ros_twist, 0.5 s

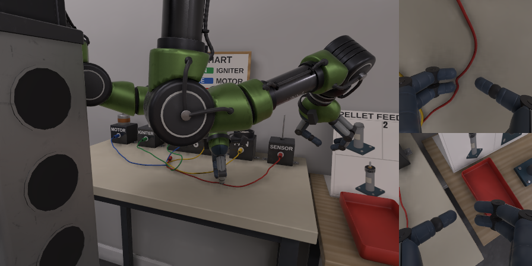R 383 -459 144, 40 -31 -86, -43 -89 12, 24, tips 0 -21 129, 12 20 131, -12 20 131. L 352 -192 15, 4 -10 -99, -93 -36 0, 26, tips 0 22 130, 12 -21 131, -12 -22 131. Base. Camera -303 -366 312, 91 34 -22, 35 -93 2

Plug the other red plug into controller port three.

right_twist: {linear: {x: 0.000, y: 0.000, z: 0.000}, angular: {x: 0.00, y: 0.00, z: 0.00}}
right_gripper: {position: 0.024}
right_thumb: {thumb_x: 0.000, thumb_y: 0.000, thumb_z: 0.000}
right_index: {index_x: 0.000, index_y: 0.000, index_z: 0.000}
right_middle: {middle_x: 0.000, middle_y: 0.000, middle_z: 0.000}
left_twist: {linear: {x: 0.032, y: 0.063, z: 0.087}, angular: {x: -0.18, y: -0.11, z: 0.50}}
left_gripper: {position: 0.026}
left_thumb: {thumb_x: 0.000, thumb_y: 0.000, thumb_z: 0.000}
left_index: {index_x: 0.000, index_y: 0.000, index_z: 0.000}
left_middle: {middle_x: 0.000, middle_y: 0.000, middle_z: 0.000}
cmd_vel: {linear: {x: 0.000, y: 0.000}, angular: {z: 0.000}}
